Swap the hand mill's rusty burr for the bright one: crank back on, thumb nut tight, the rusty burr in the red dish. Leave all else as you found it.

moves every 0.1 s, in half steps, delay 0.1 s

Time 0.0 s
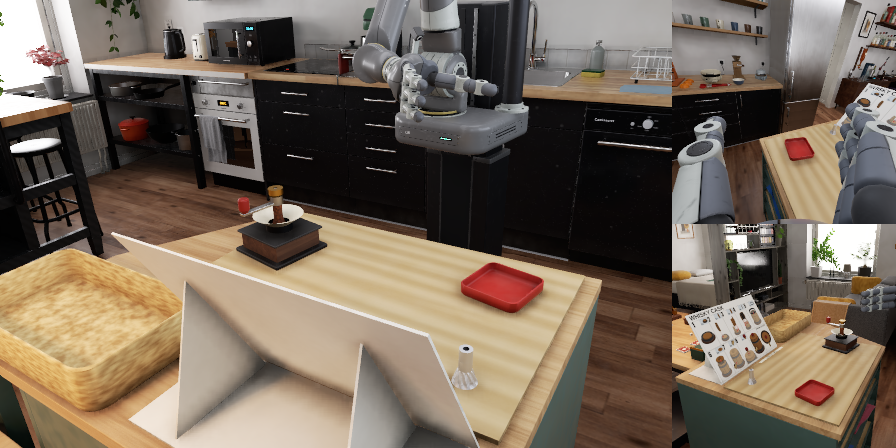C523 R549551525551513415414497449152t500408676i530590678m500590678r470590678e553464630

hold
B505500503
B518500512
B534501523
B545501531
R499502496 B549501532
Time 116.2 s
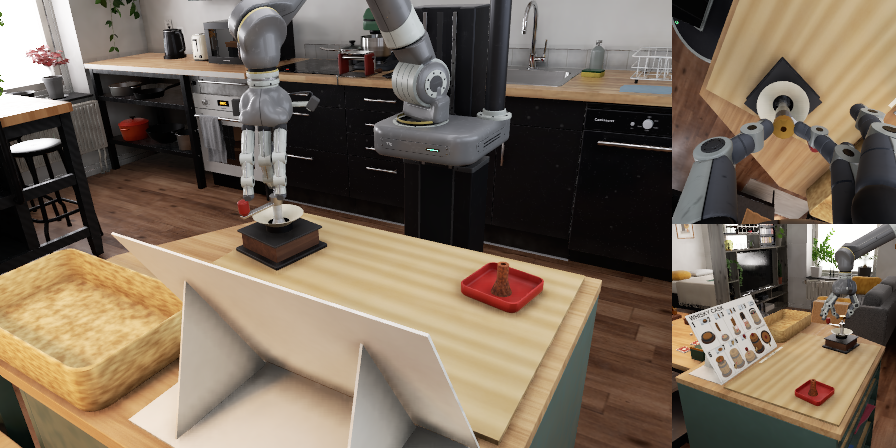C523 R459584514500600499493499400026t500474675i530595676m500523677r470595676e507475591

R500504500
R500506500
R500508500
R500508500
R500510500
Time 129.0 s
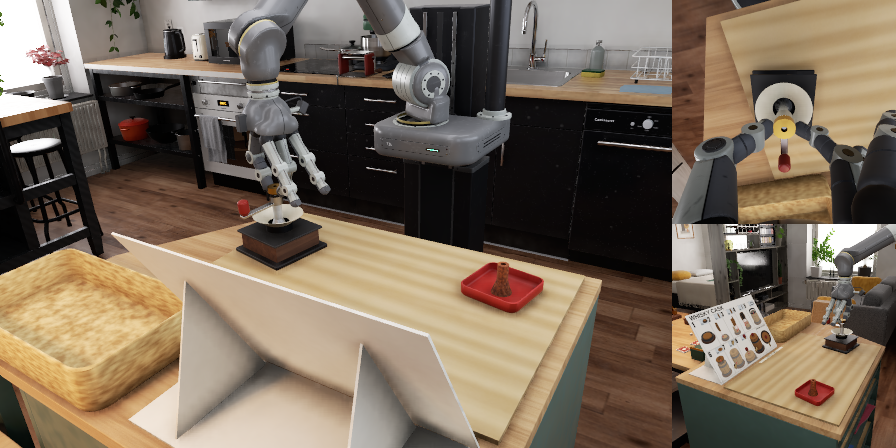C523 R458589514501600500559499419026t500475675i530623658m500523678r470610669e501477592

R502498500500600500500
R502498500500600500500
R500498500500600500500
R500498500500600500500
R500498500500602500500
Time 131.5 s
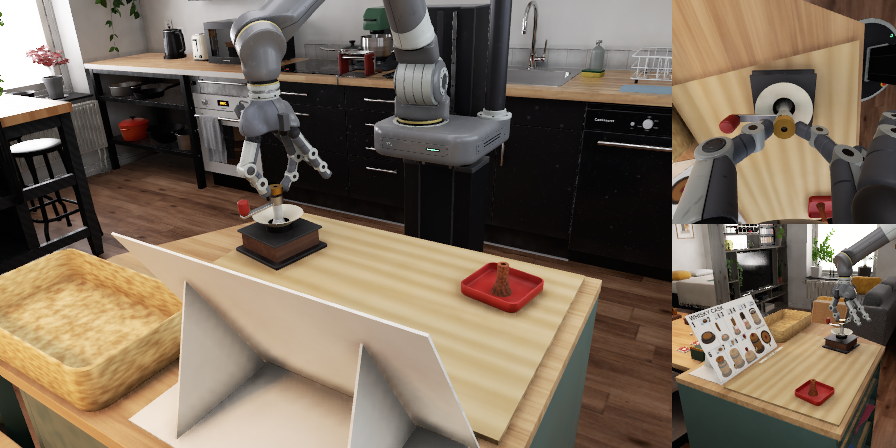C523 R459589514501600500577499564026t500475675i530623658m500523678r470610669e521476576

hold
Rt500512496i500503498m500481493r500503498
R498498500500496502500t500503499i500501499m500495499r500501500
Rt500499500i500499500m500501500
R498500502500494500500t500497500i500499501m500502500r500499501
R498500502500486500500t500496500i500499501m500502500
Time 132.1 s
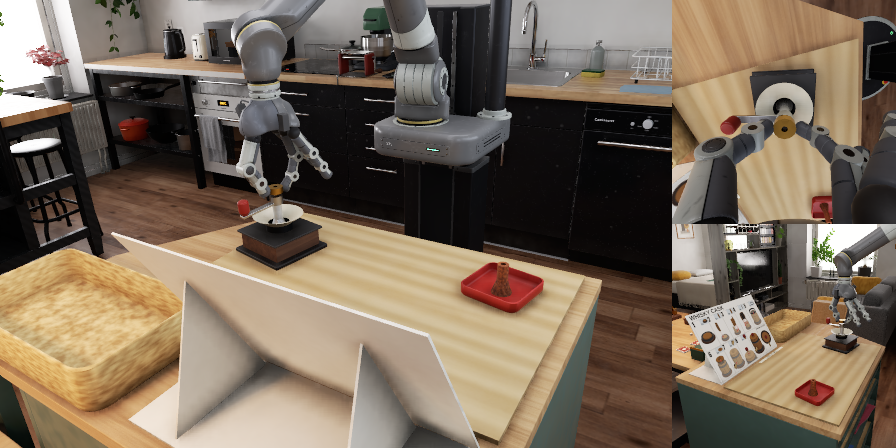C523 R459589514500600501577500563028t500474676i530624658m500525678r470610668e521476576

R500500500500474500500t500494500i500498502m500504500r500501499
R502500500500454500500i500501500m500506499r500507495
R502500500500434500500t500496500m500504499r500510492
R500500502500416500500m500502500r500511492
R500500500500402500500
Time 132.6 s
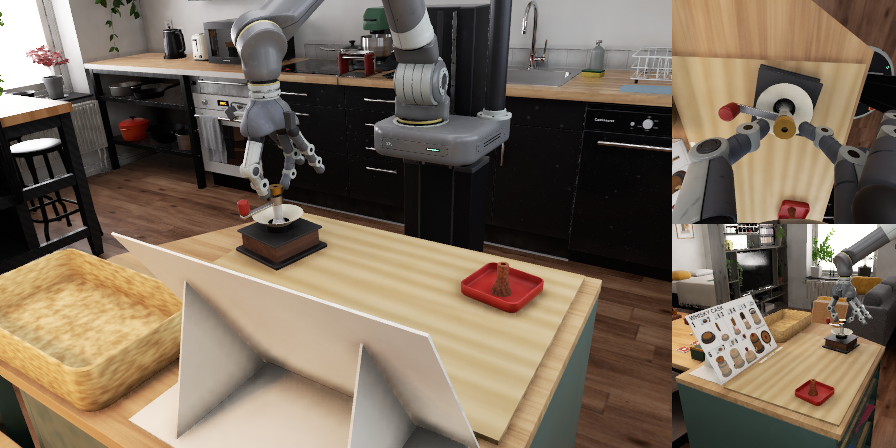C523 R458589514500600501550500586040t500468676i530624658m500531678r470617664e520475577

R500500500500396500500i500501499r500505496
R500500500500396500500r500504496
R500500500500396500500e481500518
R500498500500398500500r500502498
R498498500500398500500
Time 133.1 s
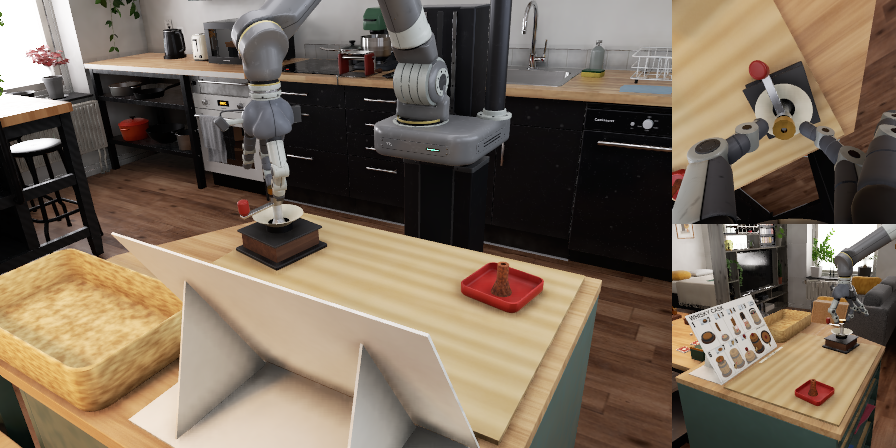C523 R459589514499600500456499590042t500467676i530623658m500532678r470623658e516475581

R500500500500398500500
R502500500500396500500
R500500502500396500500
R500500502500396500500
R500500500500398500500
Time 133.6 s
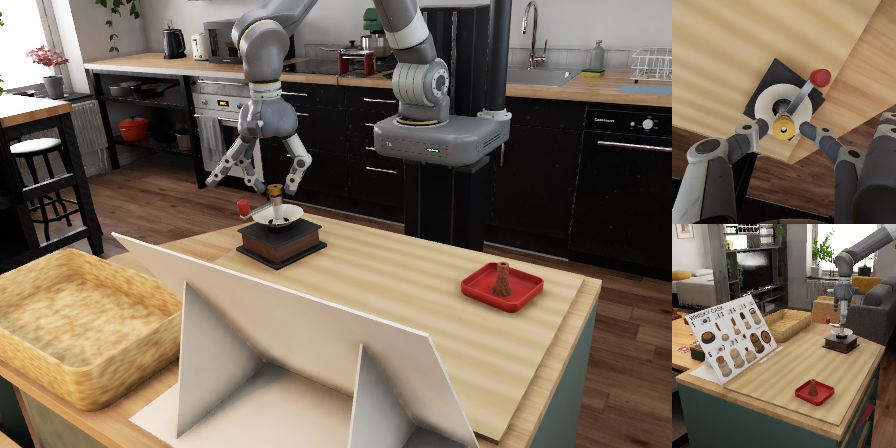C523 R459589514499600500403499522042t500467676i530623658m500532678r470625657e512475584

R500500500500398500500
R500500500500398500500
R500500500500398500500
R500500500500396500500e477504515
R498500500502396500500
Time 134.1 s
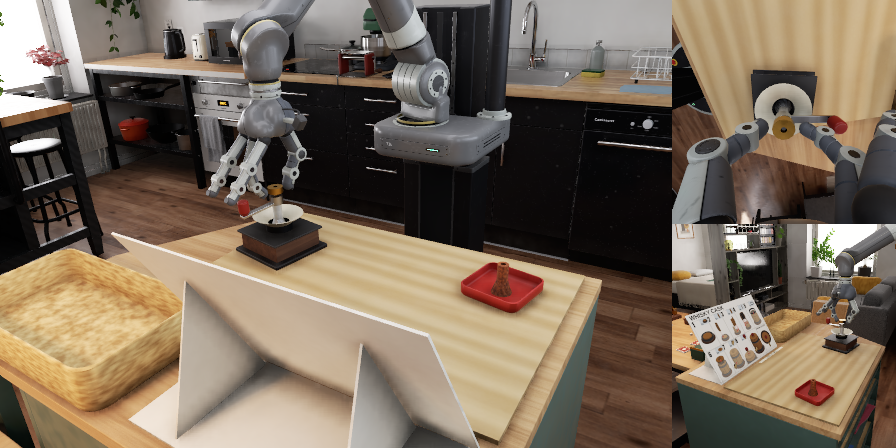C523 R459589514500600499435499424042t500467676i530623658m500532678r470625657e509475588

R498500500502398500500
R500500500500398500500
R500500500500398500500
R500500502500396500500
R500500500500396500500
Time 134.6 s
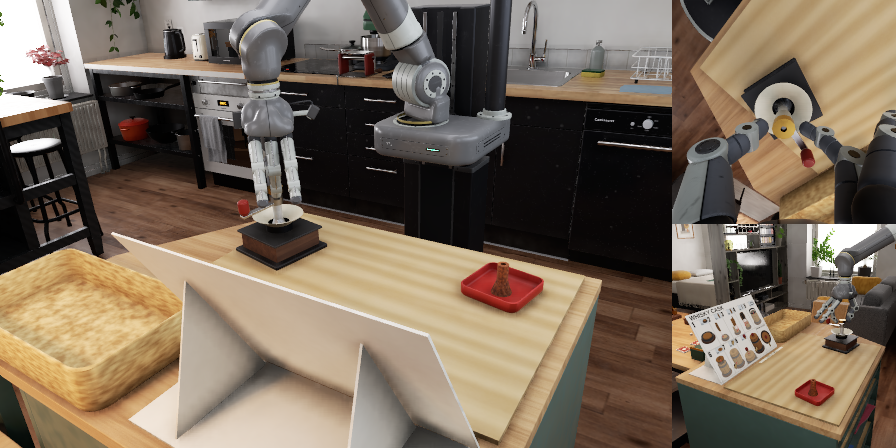C523 R458589514500600499529499404042t500467676i530623658m500532678r470625657e503477591

R500500500500398500500
R500500500500398500500
R500500500500398500500e474510513
R500500500500398500500
R500500500500396500500
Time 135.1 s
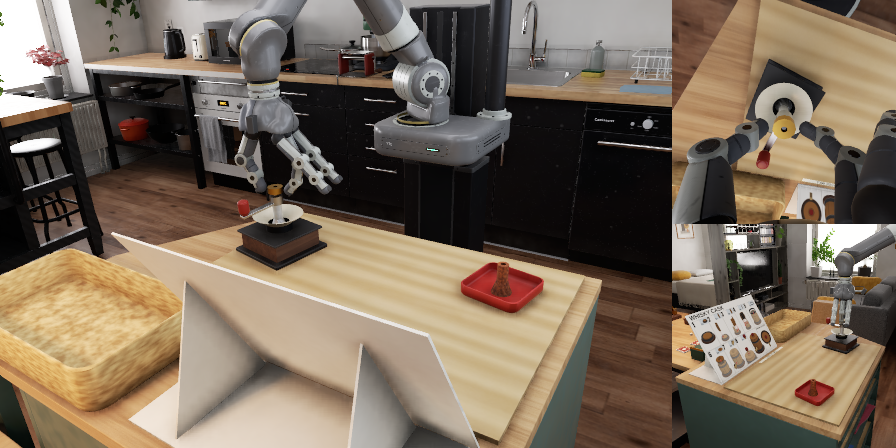C523 R459589514501600500596499472042t500467676i530623658m500532678r470625657e498478595

R500500500500398500500
R500500500500414500500
R500500500500434500500
R502500498500464500500
R500500500
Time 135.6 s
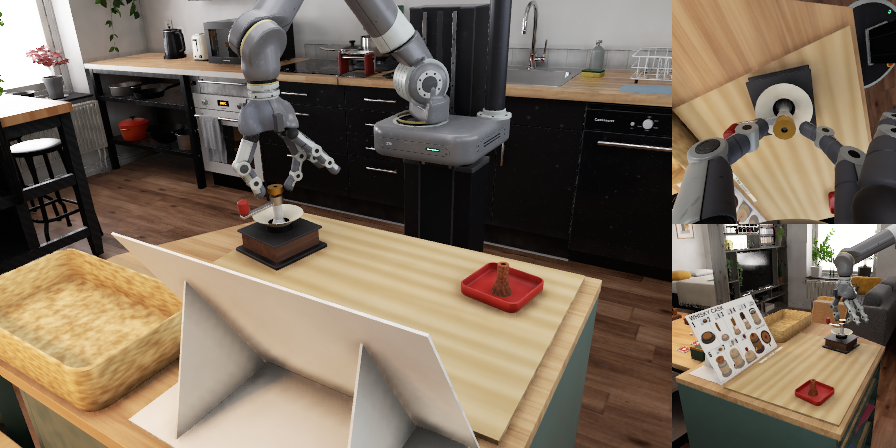C523 R458589514501600500583499555042t500467676i530623658m500532678r470625657e493481598

hold
hold
hold
hold
R502502500
hold
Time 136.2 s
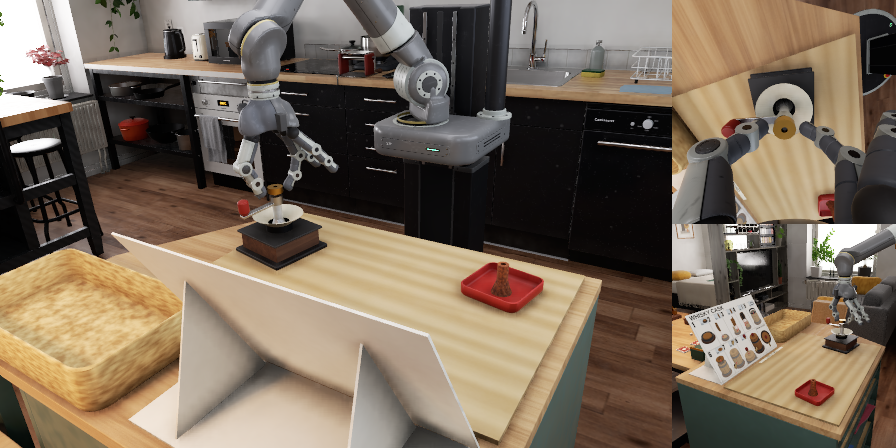C523 R458589514501600500581499559042t500467676i530623658m500532678r470625657e492481598

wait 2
Rt500508500m500491500
R500500500500502500500t500512500m500488500
Rt500512500m500488500
Rt500501500i500501499m500497499r500499501
Rt500506497i500499501m500487494r500495504
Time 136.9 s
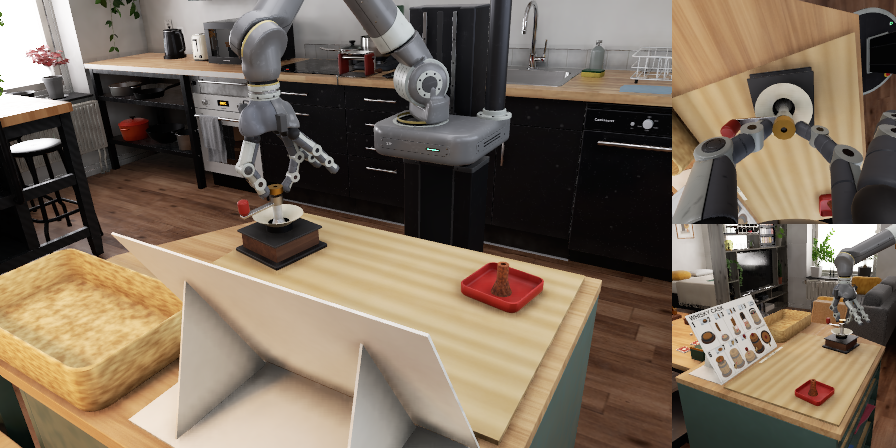C523 R459589514501600500582499558028t500474676i530623658m500525679r470625657e492481598

R500500500t500513494i500495504m500476489r500493506
Rt500518493i500492507m500472488r500492506
Ri500491507r500492506
Rt500518493i500492506m500472488r500492506
Ri500492506r500492505
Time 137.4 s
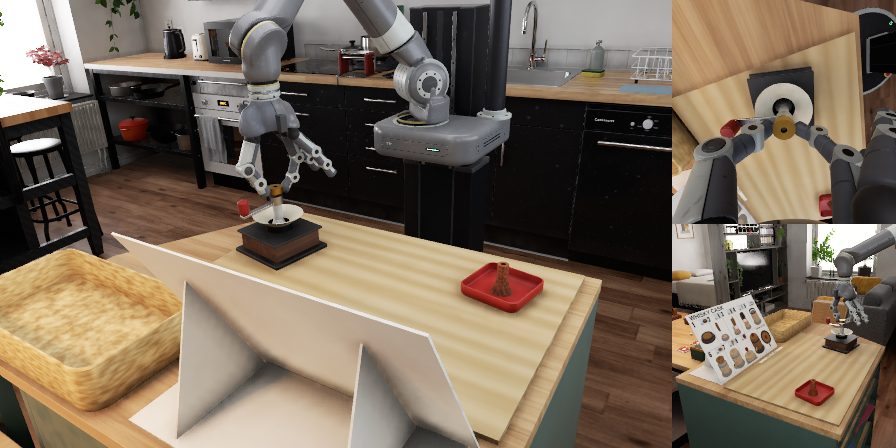C523 R459589514501600500582499558025t500474675i530616664m500523677r470616663e492481598

Ri500492505r500492505
Rr500492505
R500496500i500498501r500492505
Ri500496502r500492504
Ri500495503r500491504
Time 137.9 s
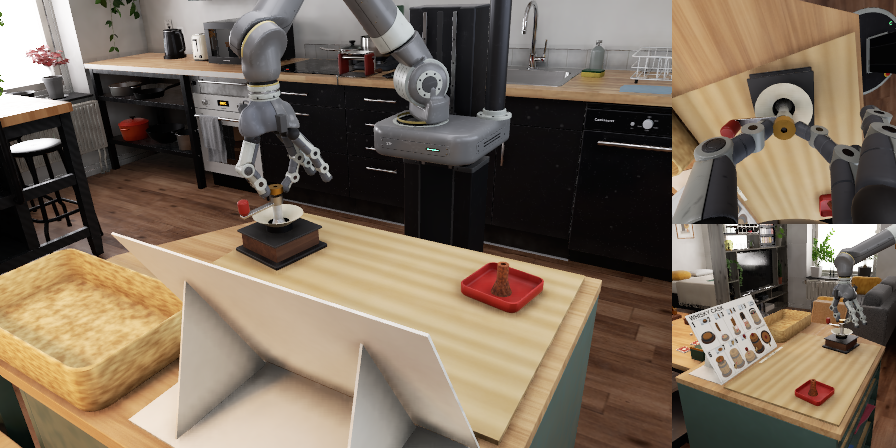C523 R459589514501600501582499558025t500475675i530606671m500523677r470606670e492481598

Rr500493504
Ri500496502r500495503
hold
Ri500510494r500511494
hold
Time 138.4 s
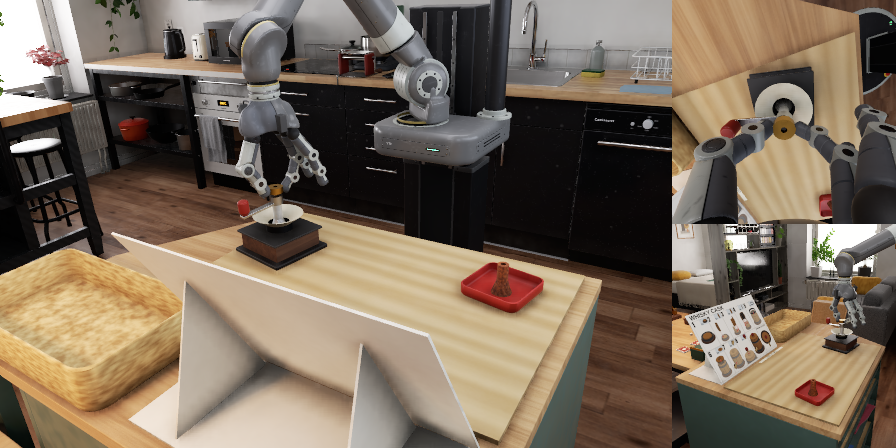C523 R459589514501600501582499558025t500475675i530600674m500523677r470595676e492481598

Ri500511493r500511494
Ri500510493r500511493
Ri500509493r500511493
Ri500510492r500511492
Ri500508493r500510492
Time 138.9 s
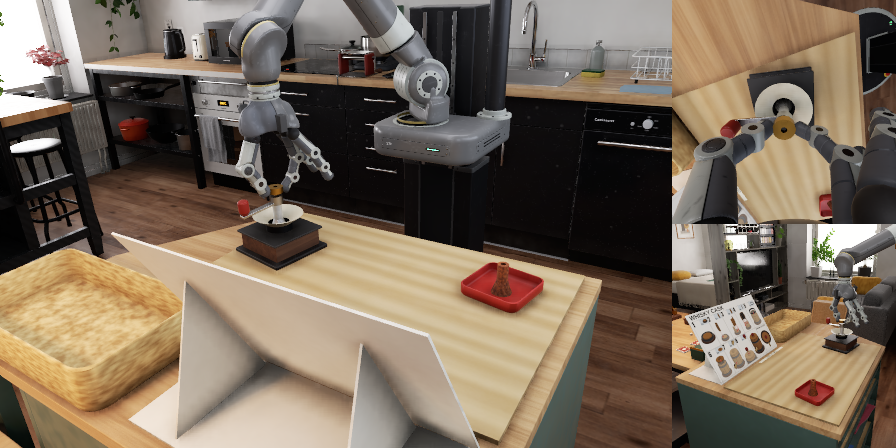C523 R459589514501600501582499558025t500475675i530616665m500523677r470612667e492481598

Ri500508493r500510492
hold
hold
R500496500500526500500
R500496500500556500500
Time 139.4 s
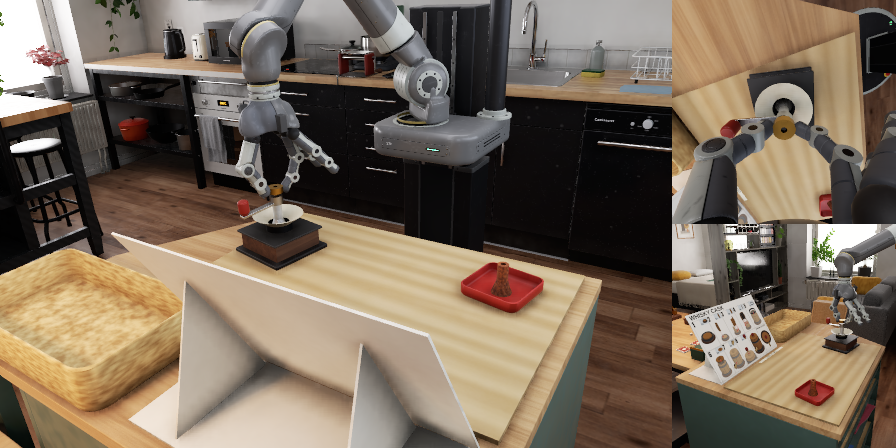C523 R459589514501600501582499558025t500475675i530625656m500523677r470625657e492481598

R500496500500580502500
R500496500500594500500
R500496500500600500500
R500496500500602500500
R500496500500602500500e517494492
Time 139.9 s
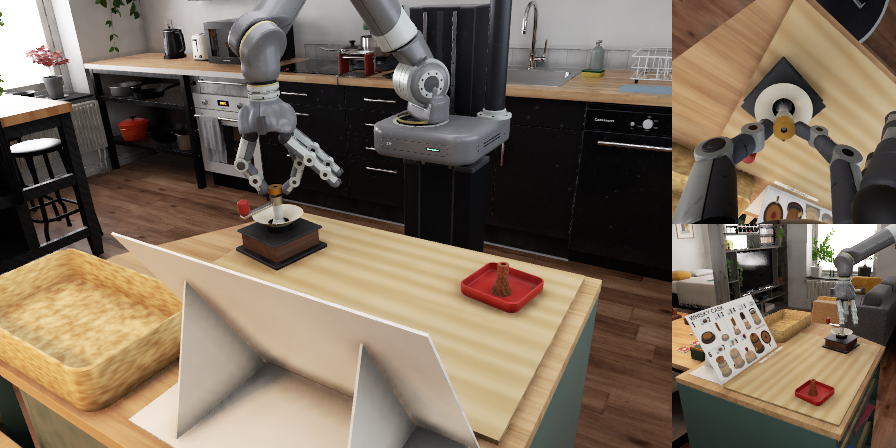C523 R459589514501600500599499485025t500475675i530626656m500523677r470625656e497479594

R500496500500600500500
R500496500500600500500
R500496500500602502500
R500496500500602502500
R500496500500600500500
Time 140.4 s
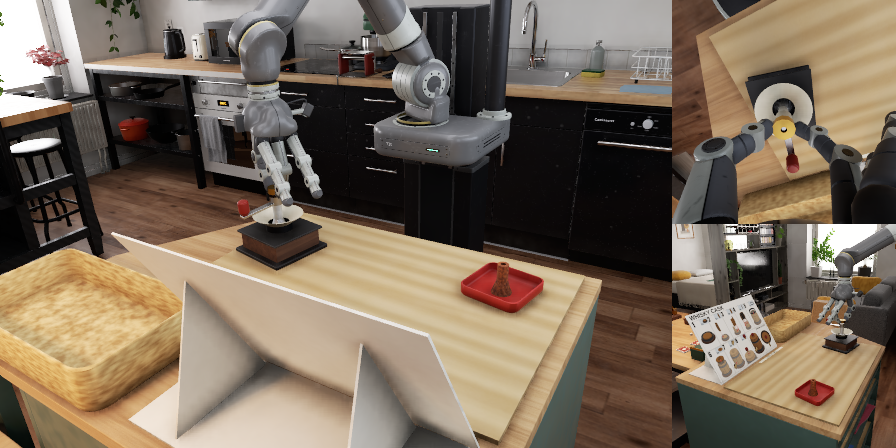C523 R458589514501600500543499410025t500475675i530626656m500522677r470625656e502477591

R500496500500600500500
R500496500500600500500
R500496500500600500500
R500496500500602500500
R500496500500602500500
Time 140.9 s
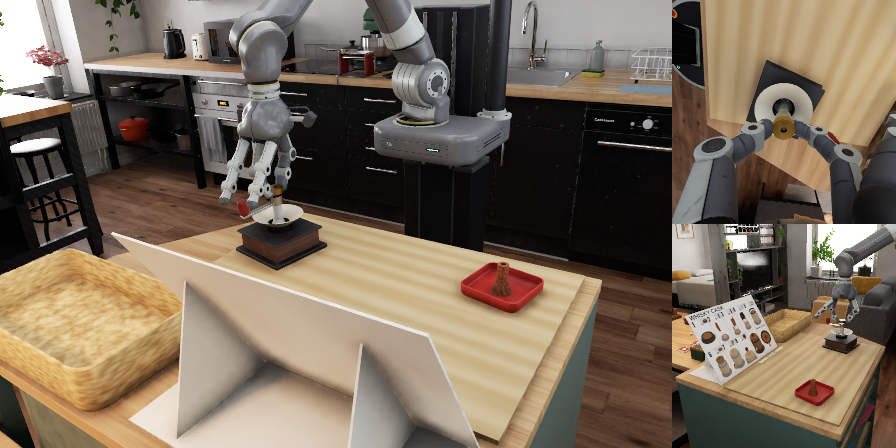C523 R458589514500600499450500414024t500475675i530626656m500522677r470625656e507476588

R500496500500600502500e513496493
R500496500500600502500
R500496500500602500500
R500496498500602500500
R500496498500600500500
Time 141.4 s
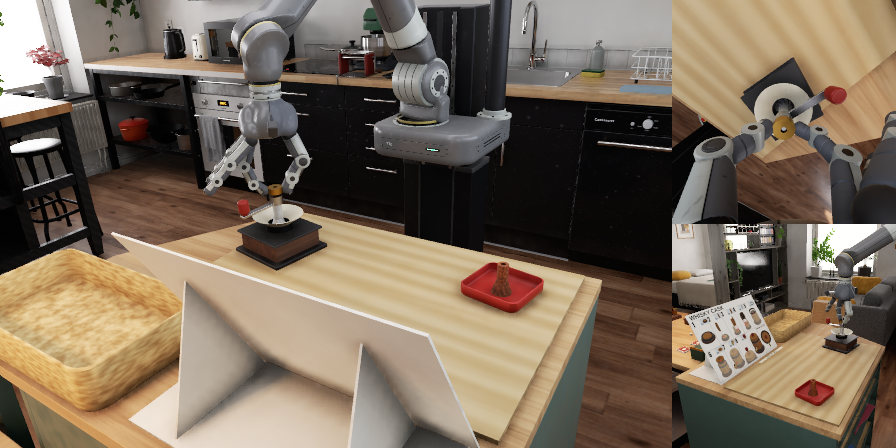C523 R459589514499600500400499494024t500475675i530626656m500522677r470625656e511475585

R500496500500600500500
R500496500500602500500
R500496500500602500500
R500496498500600500500
R500496498500600502500
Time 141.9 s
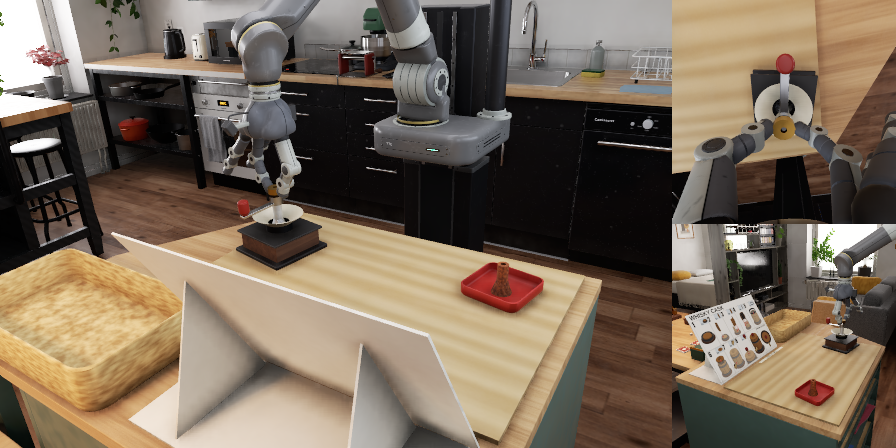C523 R459589514500600501439499579024t500475675i530626656m500522677r470625656e515475581

R500496500500600502500
R500496500500600500500e509500494
R500496500500604500500
R500496500500604500500
R500496500500592500500
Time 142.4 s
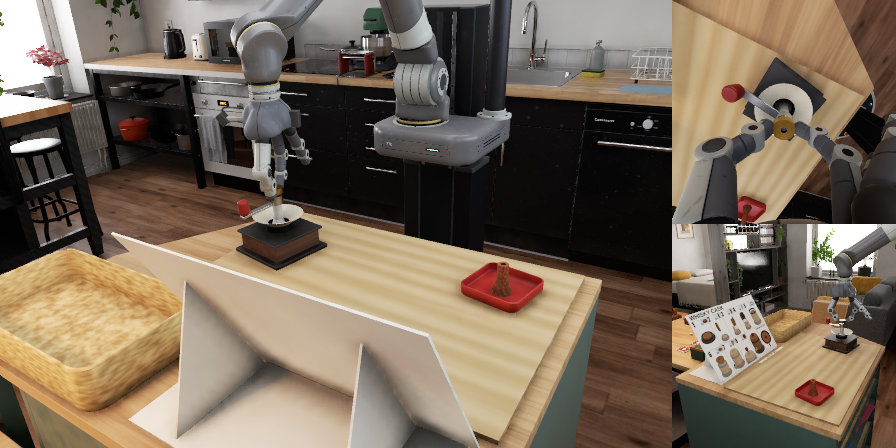C523 R459589514500600501522499598024t500475675i530626656m500522677r470625656e519475578

R500496500500574500500
R500496500500546500500
R500496500500518500500
hold
hold
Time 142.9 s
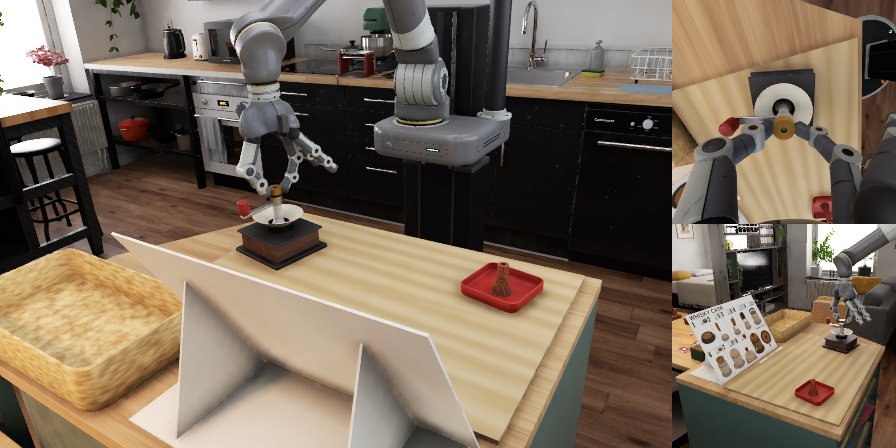C523 R459589514501600501578499563024t500475675i530626656m500522677r470625656e521476575

Rt500511496m500481493r500501499
R500496500500496500500t500503499m500495499r500500499
Rt500499500m500501500r500499500
R500496500500494500500t500498500m500502500r500500501
R500498500500486500500t500497500m500503499
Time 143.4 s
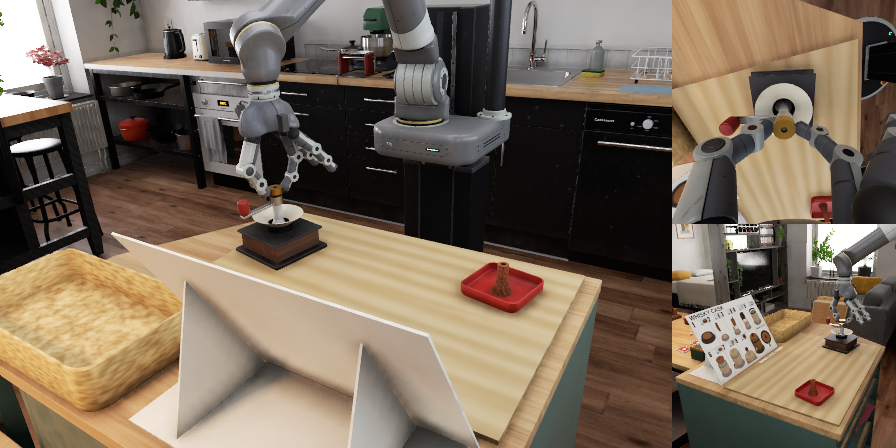C523 R458589514501600501577499564028t500474675i530626656m500525678r470624656e521476575

R500500500500474500500t500494500m500505499r500500501
R500500500500454500500t500493500i500499501m500506500
R500500500500434500500t500495500
R500500502500416500500
R500500502500404500500m500501500
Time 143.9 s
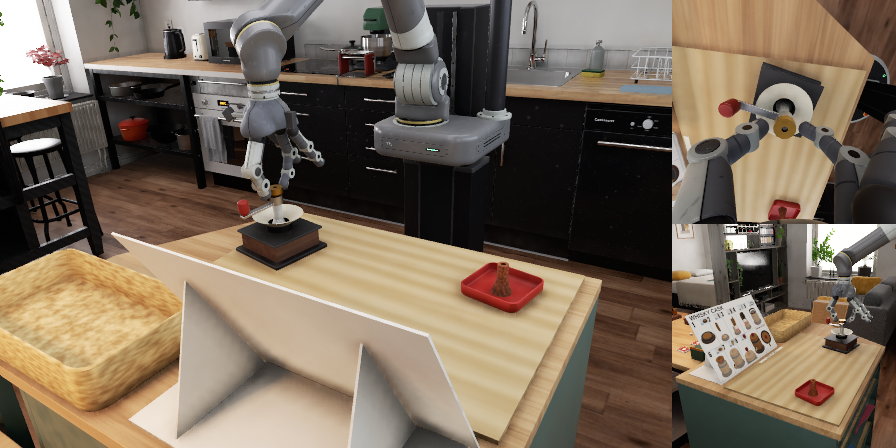C523 R459589514500600501542499591041t500467675i530625656m500531678r470625657e520476577

R500500500500398500500
R500500500500396500500
R500500500500396500500
R500500502500398500500e482498520
R500500502500398500500
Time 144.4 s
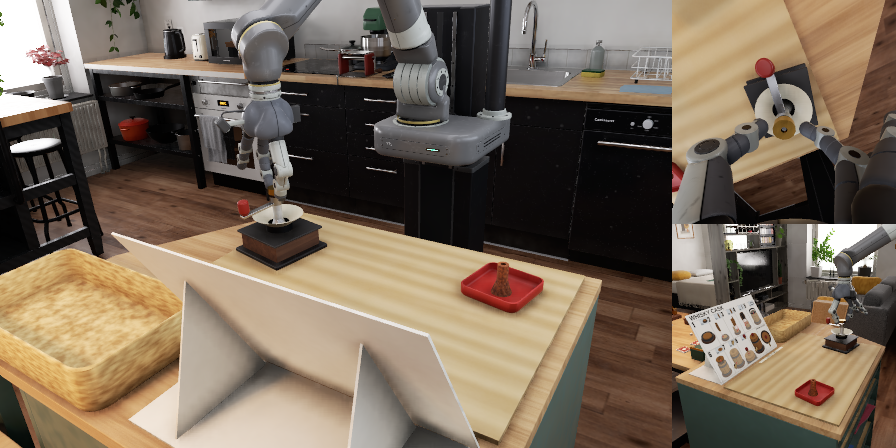C523 R459589514499600501448499585042t500466675i530625657m500532678r470625657e516475580

R500498500500396498500
R502498498500396498500
R500500500500396500500
R498500502500398500500
R500500500500398500500
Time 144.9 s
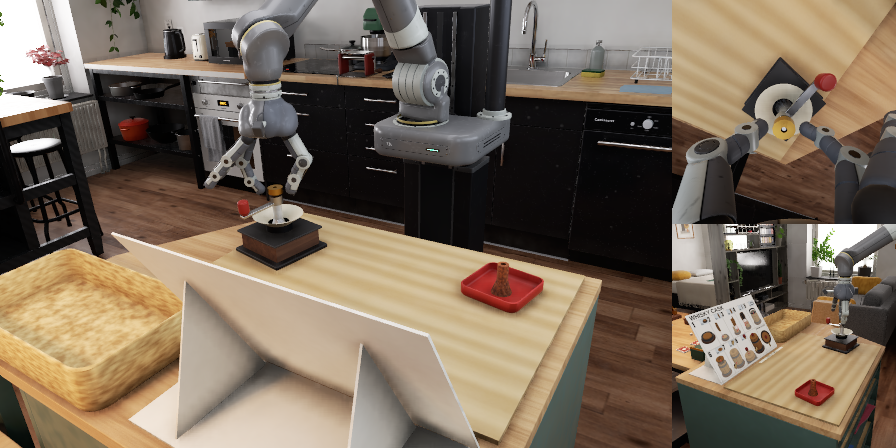C523 R459589514499600500400499502042t500466675i530625657m500532678r470625657e512475584

R500500500500396500500
R500500500500396500500
R500500500500398500500
R498500500500398500500
R500500500500398500500
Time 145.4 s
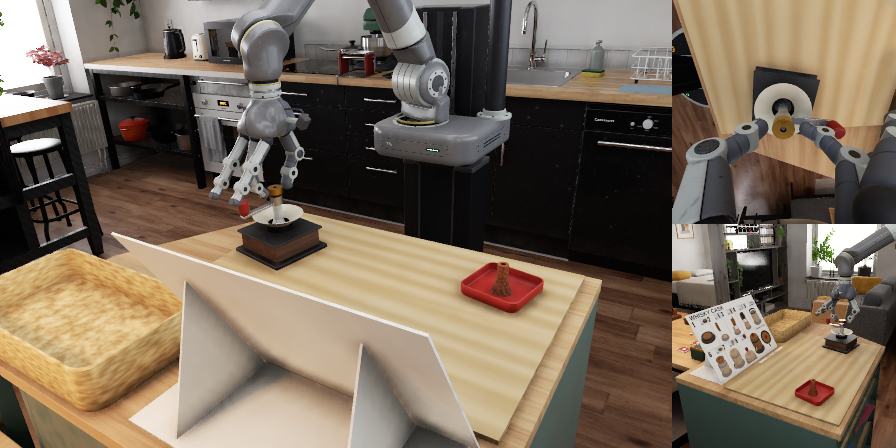C523 R459589514499600499436499423042t500466675i530625657m500532678r470625657e508475587

R500500502500396500500e477506515
R500500502502396500500
R498500500502398500500
R500500498500398500500
R500500500500396500500
